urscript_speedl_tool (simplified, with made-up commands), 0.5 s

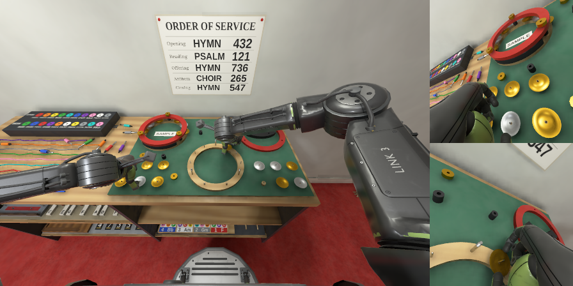R 59 490 445, -2 100 0, 42 1 91, 23, tips 17 21 107, 17 73 108, 6 45 65, -10 42 57, -22 41 52. L -282 459 271, 0 100 -1, 43 -1 -90, 30, tips 16 -16 107, 16 -78 107, 6 -44 74, -10 -40 66, -21 -39 60. Base. Head 0 46. Camera 515, 0 72 70, 100 0 0

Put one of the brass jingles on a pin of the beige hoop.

right: speedl(in_tool([0.000, 0.000, 0.000, 0.00, 0.00, 0.00]), a=5)
right: rq_move(234)
right: set_thumb([0.000, 0.000, 0.000])
right: set_index([0.000, 0.000, 0.000])
right: set_middle([0.000, 0.000, 0.000])
right: set_ring([0.000, 0.000, 0.000])
right: set_little([0.000, 0.000, 0.000])
left: speedl(in_tool([0.000, 0.002, 0.051, 0.00, 0.00, 0.00]), a=5)
left: rq_move(174)
left: set_thumb([0.000, 0.000, 0.000])
left: set_index([0.000, 0.000, 0.000])
left: set_middle([0.000, 0.000, 0.000])
left: set_ring([0.000, 0.000, 0.000])
left: set_little([0.000, 0.000, 0.000])
set_base([0.000, 0.000, 0.000])
set_head([0.00, 0.00])
